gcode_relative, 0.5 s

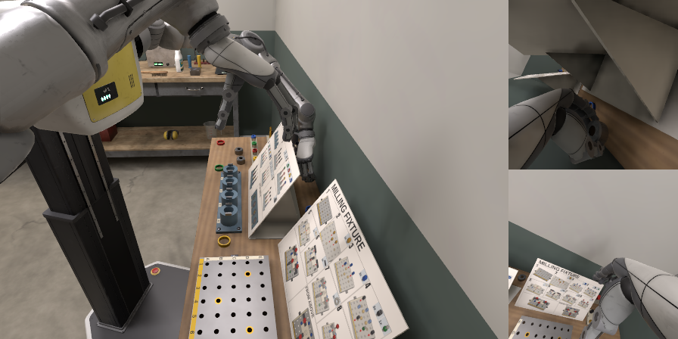R 535 -172 519, 0 0 -100, 100 0 0, 104, tips 9 -10 133, 25 112 135, 7 113 135, -11 113 131. L 636 360 76, 37 0 -93, 14 99 5, 34, tips 14 -26 134, 25 -76 136, 7 -76 136, -11 -69 131. Base. Camera 646 -632 735, -20 81 -55, 97 24 0

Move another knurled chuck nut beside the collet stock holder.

T1 G91 G1 X-0.2 Y0.3 Z0.1
T2 G91 G1 X-11.7 Y55.9 Z26.3 A0.6 B-0.5 C2.5 S18.9
